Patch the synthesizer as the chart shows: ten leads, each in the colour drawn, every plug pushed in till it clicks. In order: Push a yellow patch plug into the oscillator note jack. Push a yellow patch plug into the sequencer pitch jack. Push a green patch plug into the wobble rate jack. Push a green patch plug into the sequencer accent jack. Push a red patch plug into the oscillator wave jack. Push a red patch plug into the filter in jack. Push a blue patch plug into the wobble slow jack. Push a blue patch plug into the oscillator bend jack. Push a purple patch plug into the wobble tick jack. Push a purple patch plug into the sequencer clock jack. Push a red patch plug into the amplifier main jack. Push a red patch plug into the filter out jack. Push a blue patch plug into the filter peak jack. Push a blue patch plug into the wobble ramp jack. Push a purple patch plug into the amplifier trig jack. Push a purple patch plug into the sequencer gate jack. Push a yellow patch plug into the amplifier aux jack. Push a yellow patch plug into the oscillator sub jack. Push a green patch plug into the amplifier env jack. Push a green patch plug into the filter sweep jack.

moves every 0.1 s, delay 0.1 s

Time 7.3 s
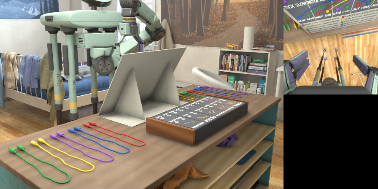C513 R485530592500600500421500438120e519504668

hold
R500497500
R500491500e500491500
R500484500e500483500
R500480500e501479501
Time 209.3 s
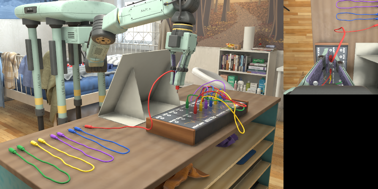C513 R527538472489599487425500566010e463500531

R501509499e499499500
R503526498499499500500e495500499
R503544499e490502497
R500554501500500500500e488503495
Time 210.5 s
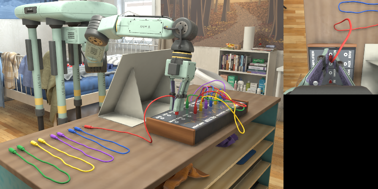C513 R527560472489598487425500566010e458501530

hold
hold
hold
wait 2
R500503500
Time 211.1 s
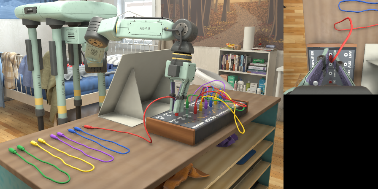C513 R527561472489599488425500566010e458502529

R501506500
R500508499
R500507500
R500507500
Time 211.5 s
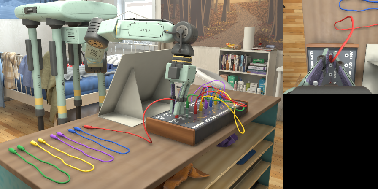C513 R527563472489599487425500566010e458503529

R500507500
R500509500
R500509500
R500508500
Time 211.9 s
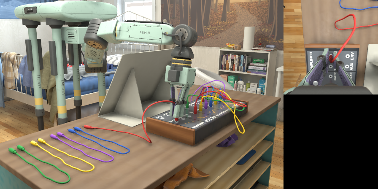C513 R527565472489599487425500566010e458504528

R500509500
R500511500
R500511500
R500511500
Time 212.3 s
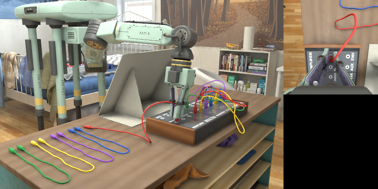C513 R527566472489599487425500566010e457505528

R500509500
R500511500
R500512500
R500513500
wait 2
R501505499
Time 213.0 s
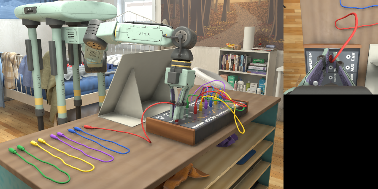C513 R527566472489599487425501566010e457505528

R500507500501500501520e500506497
Re499506497
R500505500
hold
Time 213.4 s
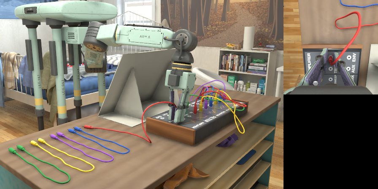C513 R527568472488599488425499566022e457507527

hold
hold
R501499501
R505493506e501501500
R510484511e504501500
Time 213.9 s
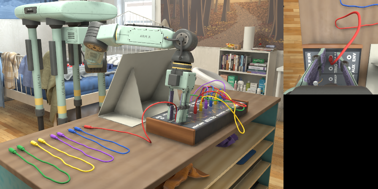C513 R527568472488599488425500566030e457507527

R509467510
R504452504
R500443499
R498445497
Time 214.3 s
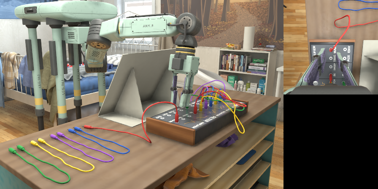C513 R530553475489599487425500566030e459504528

R498455497e515485512
R497469497
R498484498
hold
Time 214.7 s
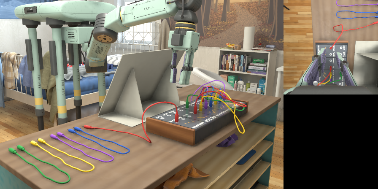C513 R529536474489599488425500566030e465499533

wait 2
R500500500
hold
R500499500
R500494500501497496500
R499488500503492491487
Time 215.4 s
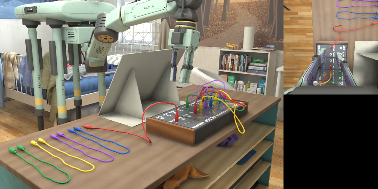C513 R529536474488599488425500566030e466498533

R493482498505485488500
R485479496505478486500
R466485492503472491500e457504490
R449494488500468497500e450505492
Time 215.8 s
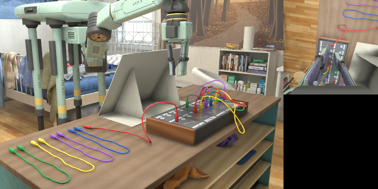C513 R526529473505600492414508550017e456497531

R439501487498465502500
R437505489497464503500
R439510495497463504500
R442515502498464504500e447509504
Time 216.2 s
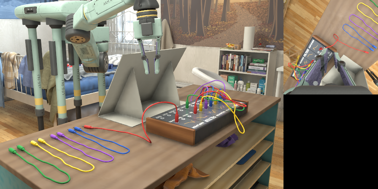C513 R504528469509599494401510505017e435499529

R446522510499464504500e447511506
R448527517500463504500e447514508
R454532523501464505500e450518510
R455537528502464505500e451519513
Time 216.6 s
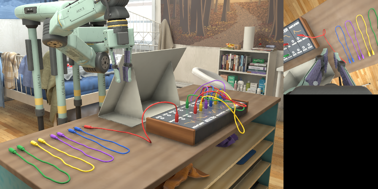C513 R481536472507600495411504455017e412504532

R456541530502464505500e454518516
R458542530503465505500e457519518
R468543523502473504500e467521514
R478543516502481503500e477522508
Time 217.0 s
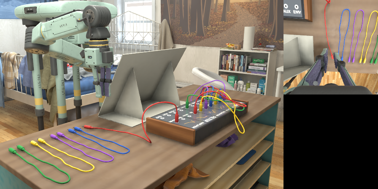C513 R463552483502600499443500418017e393511538

R488539509502490502500e487519503
R496528504501496501500
R500514501
R500505500
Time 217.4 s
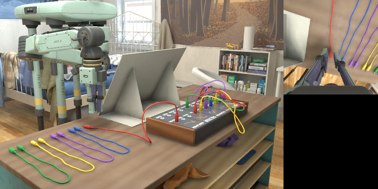C513 R457567488499600501459500409017e386519541

hold
hold
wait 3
R497507501
R493514503
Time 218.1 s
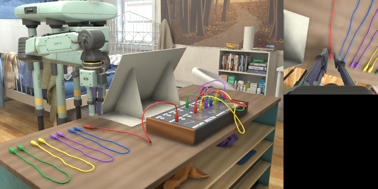C513 R457568488499600500459500409017e385520541

R490520504
R490523504
R493523502e491511505
R497521501e494509503
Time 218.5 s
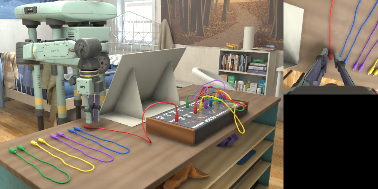C513 R453577490499600501459500409017e382524542

R499513500e497506501
R500508500500500500492e498503501
R500503500
hold
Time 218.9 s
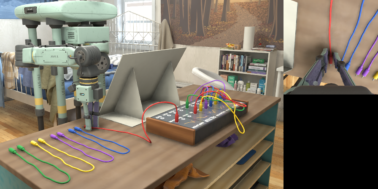C513 R453582489499600500459500409014e381527543

hold
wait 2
R500498500
R500490500
R500478500500502499500
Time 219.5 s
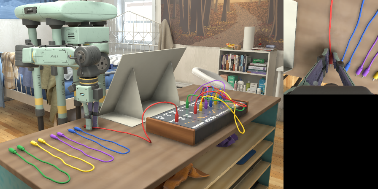C513 R453581490499600500459500409011e381527543

R501462500499511499500e501481504
R501449499499521499500e504471505
R505444495498530498500e509466504
R512449491498535497500e515468500
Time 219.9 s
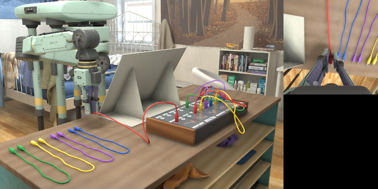C513 R453565489501600499442500419011e381519544

R522461482497537498500e524472492
R532472474497538498500e534476484
R540484469497537499500
R544490469496537499500e546495474
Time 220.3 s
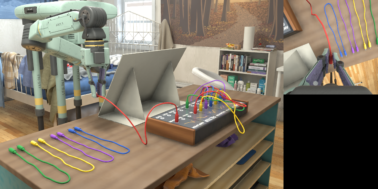C513 R463550481502600494409500459011e391508541

R548494471496538500500e550499474
R550497474496539500500e553496478
R551499476495538501500e558493482
R552501478495538501500e562495485
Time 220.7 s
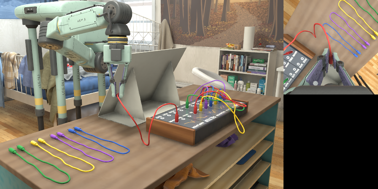C513 R482547470498599490401499511011e411505531

R551502480495536501500e563499488
R545502482495532501500e561502491
R536501486496526501500e551504496
R525502490497518501500e537504499
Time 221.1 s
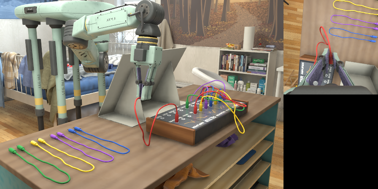C513 R502547462490599488417499556011e437504526

R513501494498510500500
hold
hold
hold
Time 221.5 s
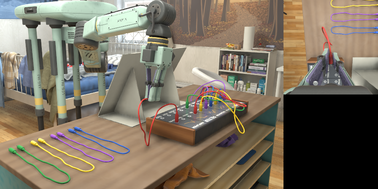C513 R507548460488599487425500566011e447506526

hold
R502504500
R506512500499499500500e502498501
R510525501499498501500e503495503
R510535503e503492504
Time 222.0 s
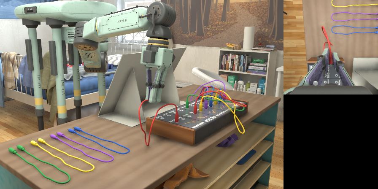C513 R507550460489598487425500566011e447506526

R507541503e502494503
R502542503e501493503
R499535503500501499500e500493503
R497523502500502499500e499495502
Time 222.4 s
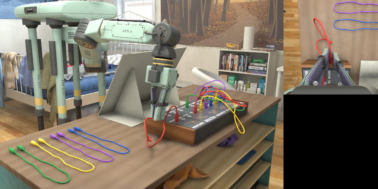C513 R510565461487598486424500565011e448503527

R498510501e499498501
R499502500500500500500
hold
hold
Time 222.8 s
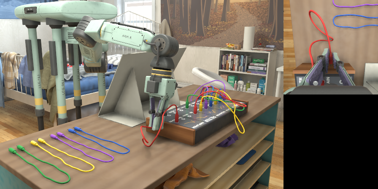C513 R510571462488598486425500566011e448502528

R503500503
R505500505e499503498
R505497505e498504498
R503495504e497504498
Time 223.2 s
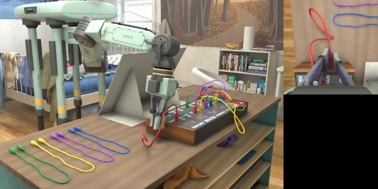C513 R511571463488598486425500566011e448502528

R504492504501500499500e498503499
R504491505e499502499
R505491505e499502499
R505492506e499502499
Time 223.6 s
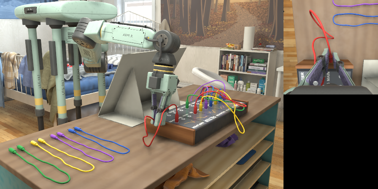C513 R511568464488598486425500566011e447503527

R506493507e500503498
R506494507e500504498
R507496507501500499500e500504498
R507497507501500499494e500504498
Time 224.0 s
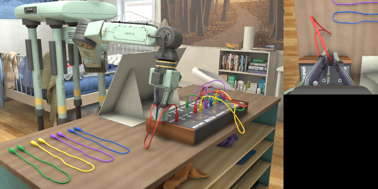C513 R514565466488598486425500566011e447504527

R504498505501500500494e500505498
R502499502500500500494e499505498
hold
R501498500
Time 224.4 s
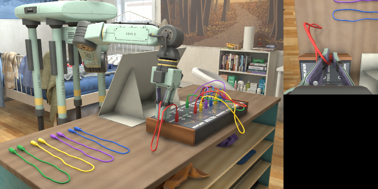C513 R515565468488598487425500566011e447506526

R500491500e500502499
R500480500e500504498
R499465500e503500500
R499455501e509490504
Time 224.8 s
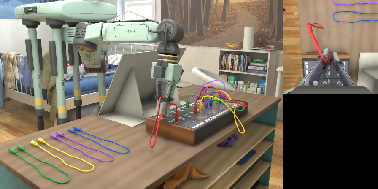C513 R515559468489599487425500566010e447507525

R505450509e512482510
R512451520e514478512
R520466535e509481511
R526484547e505485508
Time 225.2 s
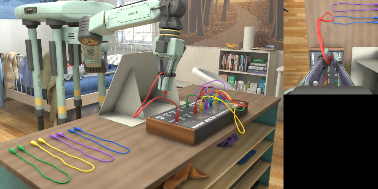C513 R518540473489599487425501566010e450501528

R529499552e505498501
R530505553e508504499
R528517549e508508497
R523530541e507509496
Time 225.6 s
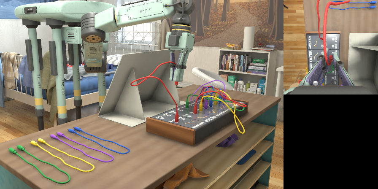C513 R530539494489598486425501566010e452498530

R515541528e503514493
R508546515e499516492
R503538505
R501527501
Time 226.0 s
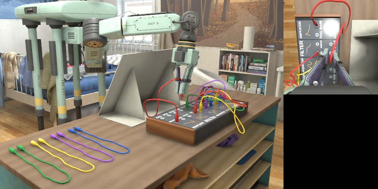C513 R536555504488598487425500566010e454503528

R500513500
hold
hold
R500500500
hold
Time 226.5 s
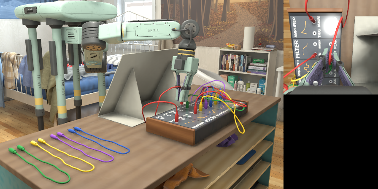C513 R536561504489599487425500566010e453506526

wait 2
R500502500
R500504499
R499506499
R500507500
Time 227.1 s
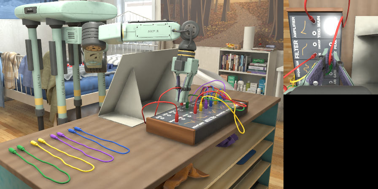C513 R536562504489598487425500566010e453507526

R500507500
R500507500
R500507500
R500508500
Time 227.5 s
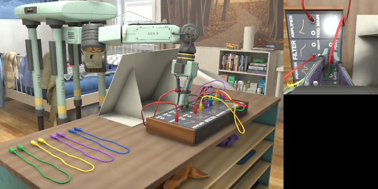C513 R536564504489599487425500566010e453508526

R500509500
R500508500
R500508500
R500509500
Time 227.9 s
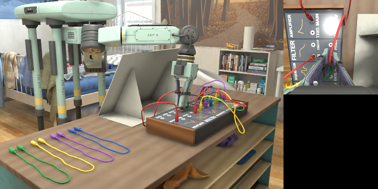C513 R536565504489599487425501566010e453509525

R500510500
R500511500
R500510500
R500509500
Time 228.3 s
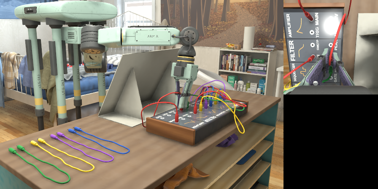C513 R535567504489598487425501566010e453509525

R500510500
R500511500
R500512500
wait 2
R501504499
R500506500501500501531
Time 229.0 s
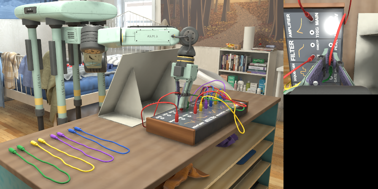C513 R535567504489598486425501566010e453510525

hold
R500504500
hold
hold
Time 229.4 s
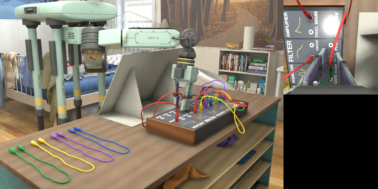C513 R536568504489599487425500566031e453510525

hold
R499498499
R497491496
R495480494
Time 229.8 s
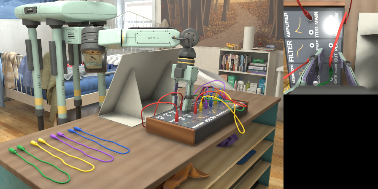C513 R535568504489599487425500566041e453510525

R496464495
R499451498e503478510
R501446500e507475512
R502446502e510476513
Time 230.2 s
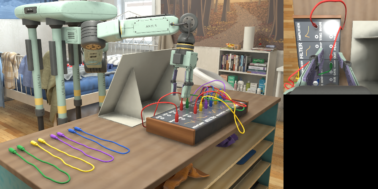C513 R534552502489599487425500566042e453505527

R502457502e509483511
R501471501
R501485500
hold
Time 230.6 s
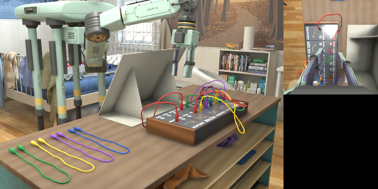C513 R535536503489599487425500566041e456497531

hold
hold
R500500500
R500499500500499499500
R500494500502497495500
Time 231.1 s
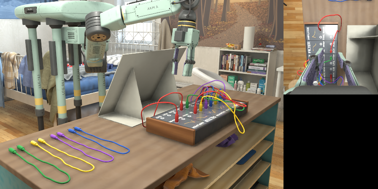C513 R535535503489599487425500566041e457497531

R499487499505494491476
R492480492508489487500
R483478485508483485500
R468486472505478490500e464509492
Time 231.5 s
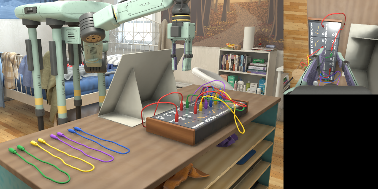C513 R533530501503600494418506557032e451498530

R456495463500475496500e465507495
R450501457497474501500
R450502458496475502500
R448504459496475503500e475509498
